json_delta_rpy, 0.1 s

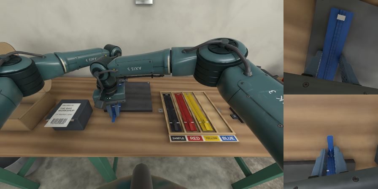R 428 118 834, -1 0 -100, -19 98 0, 16. L 589 126 830, 0 1 -100, 4 -100 -1, 39. Base. Head 0 39. Camera 115 0 1192, 78 0 -63, 0 -100 0

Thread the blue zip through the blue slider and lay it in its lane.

{"right": {"grip": 0.09}, "left": {"position": {"x": -3.2, "y": 0.1, "z": 0.0}, "grip": 0.31}}
